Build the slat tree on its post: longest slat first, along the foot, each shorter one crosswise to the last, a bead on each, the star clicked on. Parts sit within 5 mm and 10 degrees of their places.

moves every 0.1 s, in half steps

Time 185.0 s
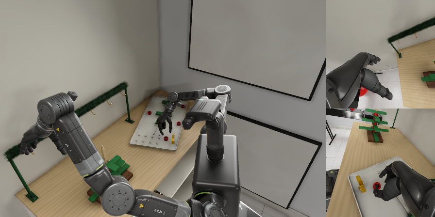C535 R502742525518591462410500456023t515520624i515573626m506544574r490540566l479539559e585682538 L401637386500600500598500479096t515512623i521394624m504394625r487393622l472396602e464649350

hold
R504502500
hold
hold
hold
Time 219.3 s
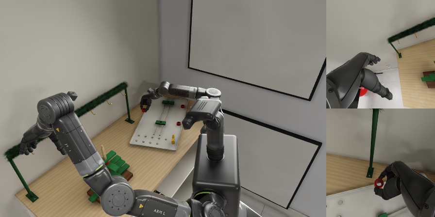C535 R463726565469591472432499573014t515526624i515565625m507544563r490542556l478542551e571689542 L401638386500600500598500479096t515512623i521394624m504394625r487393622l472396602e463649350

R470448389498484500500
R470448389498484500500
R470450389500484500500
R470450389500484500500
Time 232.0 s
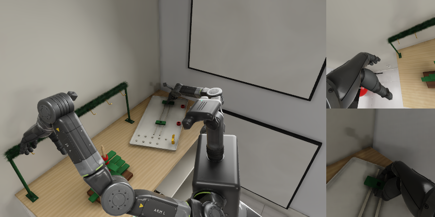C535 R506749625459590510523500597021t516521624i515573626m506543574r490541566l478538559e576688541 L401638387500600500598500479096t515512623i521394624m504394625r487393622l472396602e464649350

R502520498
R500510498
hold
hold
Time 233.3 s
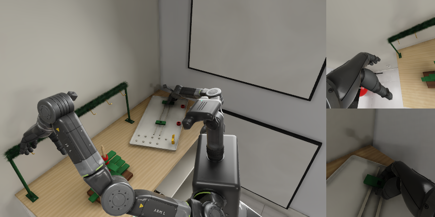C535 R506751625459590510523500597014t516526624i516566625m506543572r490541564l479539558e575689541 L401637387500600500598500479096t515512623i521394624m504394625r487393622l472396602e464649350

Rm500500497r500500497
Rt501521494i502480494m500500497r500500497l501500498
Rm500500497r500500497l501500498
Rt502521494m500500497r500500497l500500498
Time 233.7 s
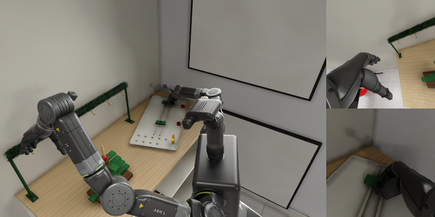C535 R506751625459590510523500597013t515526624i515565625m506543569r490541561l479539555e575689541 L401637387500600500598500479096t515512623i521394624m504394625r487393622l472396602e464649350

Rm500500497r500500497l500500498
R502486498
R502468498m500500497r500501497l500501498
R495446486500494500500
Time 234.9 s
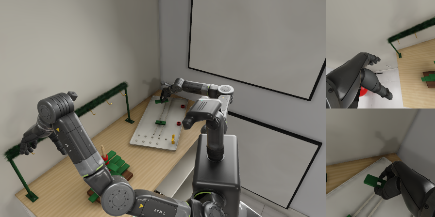C535 R493726593459591490476500597013t515527624i515566625m506544563r490543556l478542551e588681537 L401638386500600500598500479096t515512623i521394624m504394625r487393622l472396602e463649350

R455456397500454502500
R455458397500456502500
R455456397500456502500
R455456397498456500500
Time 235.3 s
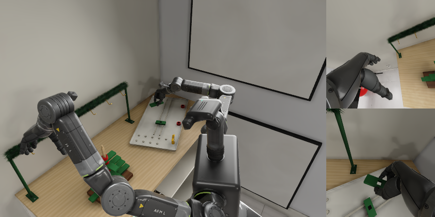C535 R484718573463591479449499586013t515527624i515566625m506544563r490543556l478542551e590681536 L401637386500600500598500479096t515512623i521394624m504394625r487393622l472396602e463649350

R455458397498454500500
R455458397500454500500
R455458397500456500500
R456456395500456500500
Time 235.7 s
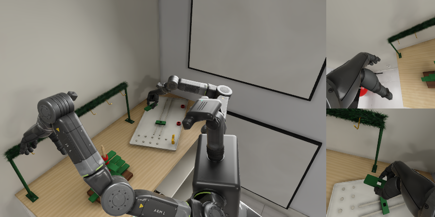C535 R476711553472591469426500567013t515527624i515566625m506544563r490543556l478542550e585683538 L401637387500600500598500479096t515512623i521394624m504394625r487393622l472396602e463649350

R456458395498456500500
R456458395498454500500
R455458397498456500500
R455458397500456502500
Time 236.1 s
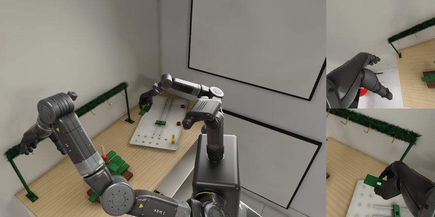C535 R467703533482591461409500542013t515527624i515566625m506544563r490543556l478542550e573687541 L401638387500600500598500479096t515512623i521394624m504394625r487393622l472396602e463649350

R456456395500456502500
R456458395500456500500e405512507
R456458395500456500500e398508500
R456456395500456500500
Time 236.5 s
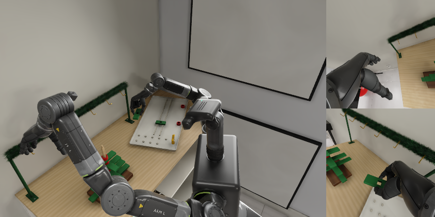C535 R460696516493591458402500517013t515527624i515566625m506544563r490543556l478542550e555690543 L401638387500600500598500479096t515512623i521394624m504394625r487393622l472396602e463649350

R456458395500456500500
R454456395498456500500
R456458393498456500500
R456458393500456502500
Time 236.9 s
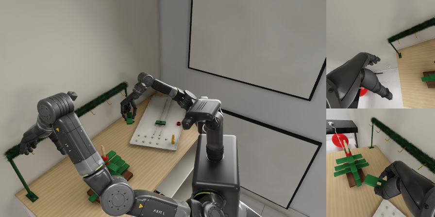C535 R450688494507590458401500484013t515527624i515566625m506544563r490543556l478542550e533691539 L401638387500600500598500479096t515512623i521394624m504394625r487393622l472396602e464649350

R456458391500456502500e392478454
R456460391500456502500
R456460393500458500500
R456462393500458500500
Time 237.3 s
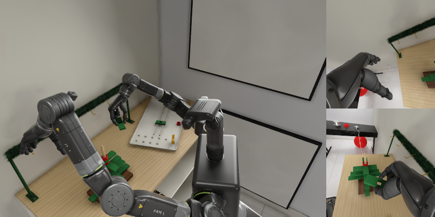C535 R443681476517590461409500459013t515527624i515566625m506544563r490543556l478542550e512686529 L401637386500600500598500479096t515512623i521394624m504394625r487393622l472396602e463649350

R456464393500458500500
R456468393500456502500
R456474391500456502500
R460486396500458502500
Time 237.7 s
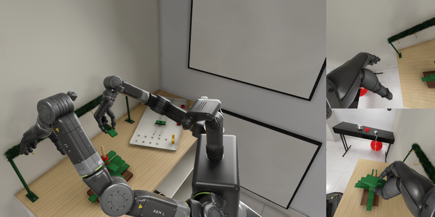C535 R434675456528590468425500434013t515527624i515566625m506544563r490543556l478542550e494680511 L401638386500600500598500479096t515512623i521394624m504394625r487393622l472396602e464649350

R463504404500462500500
R469518421500470500500e456482417
R477522442500476500500
R487516465500486502500
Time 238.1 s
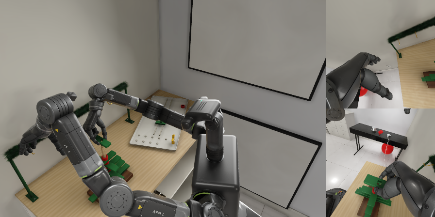C535 R427678440535590475441500419013t515527624i515566625m506544563r490543556l478542550e485676494 L401638386500600500598500479096t515512623i521394624m504394625r487393622l472396602e463649349

hold
R502502496
Rt501521494m500501500
hold
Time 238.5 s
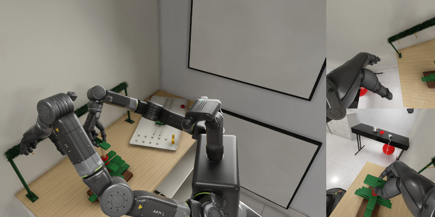C535 R427679438535590476443500418014t515527624i515566625m506545563r490543556l478542550e484676492 L401637386500600500598500479096t515512623i521394624m504394625r487393622l472396602e464649349

hold
hold
R502498502
R504498504
hold
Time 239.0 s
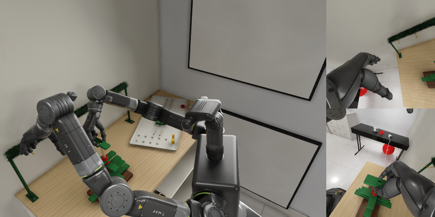C535 R426679438535590476443500418014t515527624i515566625m506545563r490543556l478542550e484676493 L401638386500600500598500479096t515512623i521394624m504394625r487393622l472396602e464649349

hold
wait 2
R504502498
R506508499500500498500
R506510499
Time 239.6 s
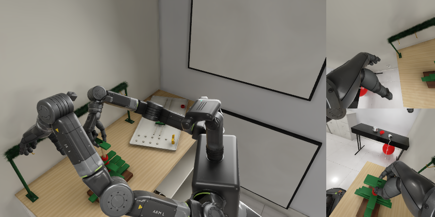C535 R427680438535590476443500418014t515527624i515566625m506545563r490543556l478542550e484677493 L401638386500600500598500479096t515512623i521394624m504394625r487393622l472396602e463649349

R504510498
R504510498
R504512500
R504512500
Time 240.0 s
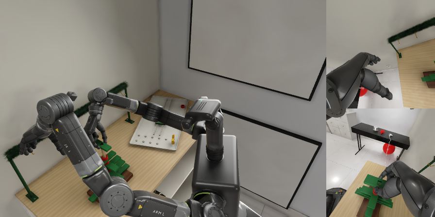C535 R427683438536590476443500418014t515527624i515566625m506545563r490543556l478542550e484679494 L401638386500600500598500479096t515512623i521394624m504394625r487393622l472396602e463649349

R502510500
R502510500
R502510500
R504512500
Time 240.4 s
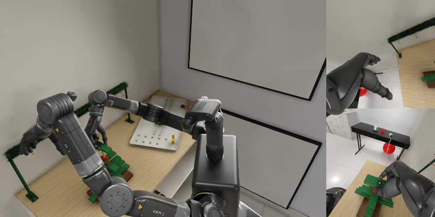C535 R427685438536590476443500418014t515527624i515566625m506545563r490543556l478542550e484681495 L401638386500600500598500479096t515512623i521394624m504394625r487393622l472396602e463649349

R504510500
R502510500
R502504500
hold
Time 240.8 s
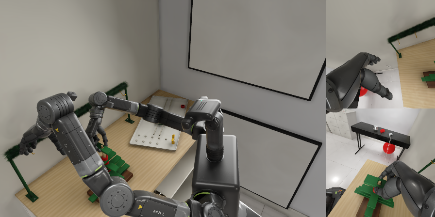C535 R427687438536590476443500418014t515527624i515566625m506545563r490543556l478542550e484682495 L401638386500600500598500479096t515512623i521394624m504394625r487393622l472396602e463649349

hold
R504516500
R504538500
R502554500
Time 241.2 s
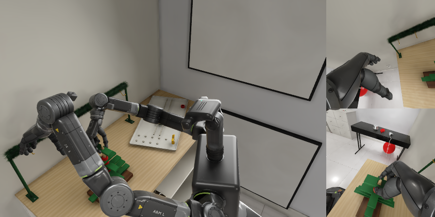C535 R427691438536590476443500418014t515527624i515566625m506545563r490543556l478542550e484685497 L401637386500600500598500479096t515512623i521394624m504394625r487393622l472396602e464649349

R502552500
R502540500
R504526500t502516495i503485495
Rt501505499i501495499
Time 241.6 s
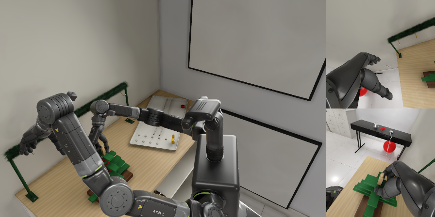C535 R427699438536590476443500418014t515527624i515566625m506545563r490543556l478542550e485691498 L401638386500600500598500479096t515512623i521394624m504394625r487393622l472396602e463649349

R502504500t500499500i500501500
Rt500499500
Rt500498500i500502500
Rt500498500i500502500
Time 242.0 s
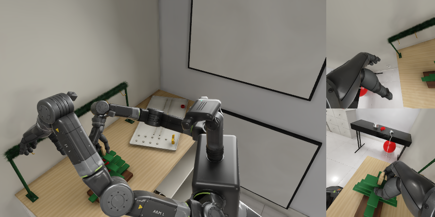C535 R427700438536590476443500418017t515524624i515568626m506545563r490543556l478542550e485691498 L401637386500600500598500479096t515512623i521394624m504394625r487393622l472396602e464649349

Rt500495500i500505500m500499502r500499501l500499501
Rt500496500m500499505r501497503l501497503
Rt500498500m500500506r500498506l500499504
Rm500500506l501498504
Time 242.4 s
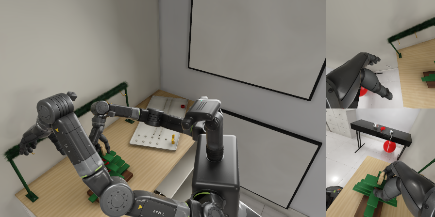C535 R427700438536590476443500418023t515521624i515573626m506544567r490540559l478540553e485691498 L401638386500600500598500479096t515512623i521394624m504394625r487393622l472396602e463649349

Rm500500506r500500503l501499505
Rm500500502r500500502
Rm500500502r500500502l500500504
Rm500500502r500500502l500500502
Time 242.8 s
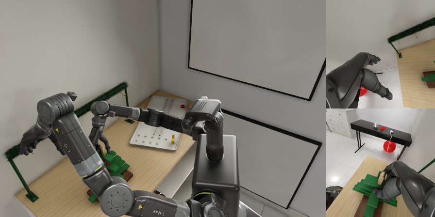C535 R427700438536590476443500418023t515521624i515573626m506544572r490540563l478539559e485691498 L401638386500600500598500479096t515512623i521394624m504394625r487393622l472396602e463649349

Rm500500502r500500502
Rm500500501r500500502
R498490504m500499501
R487478511
R477464526
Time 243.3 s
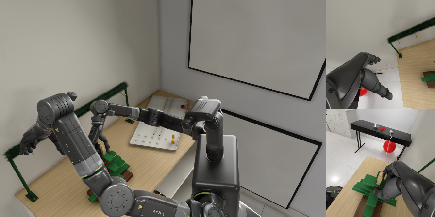C535 R426698439536590476443500418023t515521624i515573626m506543574r490540566l478539559e485690498 L401638386500600500598500479096t515512623i521394624m504394625r487393622l472396602e463649349

R474452546
R489456569502502500500e508456505
R517468592502504502500
R544490605500506502500
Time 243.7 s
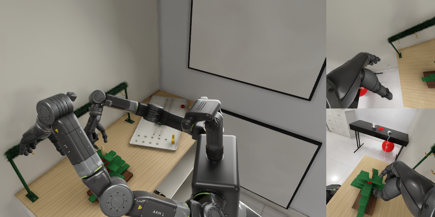C535 R423691451535590476442501418022t515521624i515573626m506543574r490540566l478539559e486683499 L401638386500600500598500479096t515512623i521394624m504394625r487393622l472396602e463649349

R565506602
R573520597500504498500
R578526592e570538585
R580530588500504500500e575536581
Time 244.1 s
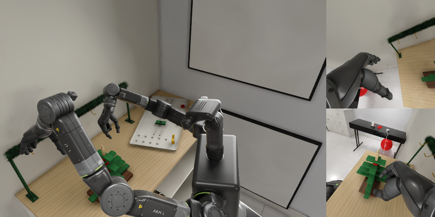C535 R436694470534590474440500420022t515521624i515573626m506543574r490540566l478539559e498690516 L401637386500600500598500479096t515512623i521394624m504394625r487393622l472396602e464649350

R581532584e579534574
R581534584500502500500e584532566
R581536584500502498500
R581536584500504498500
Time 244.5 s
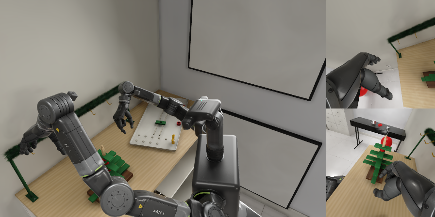C535 R452701487533591474438500421022t515521624i515573626m506543574r490540566l478539559e514696530 L401637386500600500598500479096t515512623i521394624m504394625r487393622l472396602e464649350

R581534584
R581534582500502500500
R581534582500502500500
R581536582500504500500
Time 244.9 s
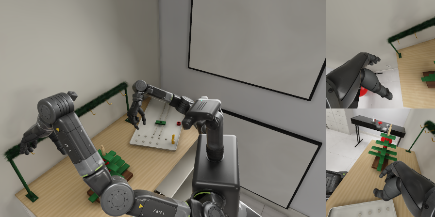C535 R467708503533591473436500423022t515521624i515573626m506543574r490540566l478539559e533700538 L401637387500600500598500479096t515512623i521394624m504394625r487393622l472396602e464649350

R581536582
R581536582
R581534580502502498500
R579534582502504498500
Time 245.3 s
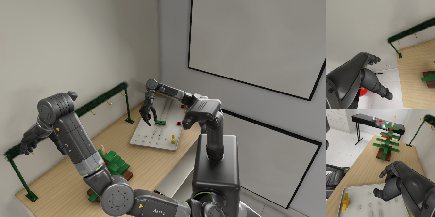C535 R482716519532591472435500424022t515521624i515573626m506543574r490540566l478539559e552698542 L401637387500600500598500479096t515512623i521394624m504394625r487393622l472396602e464649350

R579536582
R579536582500502500500
R581538582500502500500
R581538582500504500500
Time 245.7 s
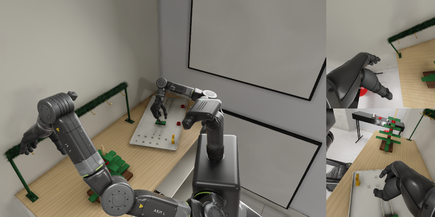C535 R498723536532591472433500425022t515521624i515573626m506543574r490540566l478539559e567692542 L401637387500600500598500479096t515512623i521394624m504394625r487393622l472396602e463649350

R581540580
R579540580502504500500
R579544580
R573548575
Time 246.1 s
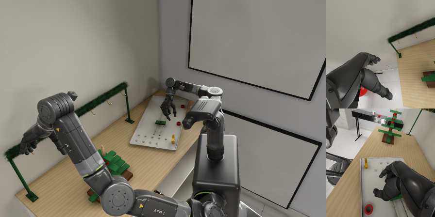C535 R513732552531591471431500427022t515521624i515573626m506543574r490540566l478539559e574686541 L401637386500600500598500479096t515512623i521394624m504394625r487393622l472396602e463649350

R564552564500502500500
R551550551
R537540536
R522526520
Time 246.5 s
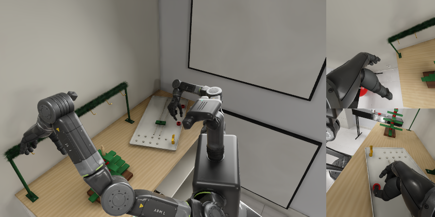C535 R523741563530591470430499428022t515521624i515573626m506543574r490540566l478539559e574687541 L401637387500600500598500479096t515512623i521394624m504394625r487393622l472396602e463649350

R511512507
hold
hold
hold
hold
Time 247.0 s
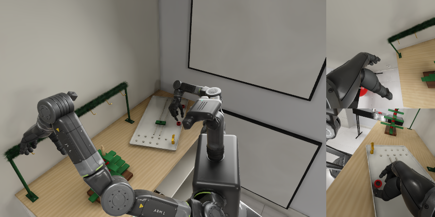C535 R524743564530591470431500428022t515521624i515573626m506543574r490540566l478539559e574688541 L401637386500600500598500479096t515512623i521394624m504394625r487393622l472396602e463649350

hold
R498496496
hold
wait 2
R495510487
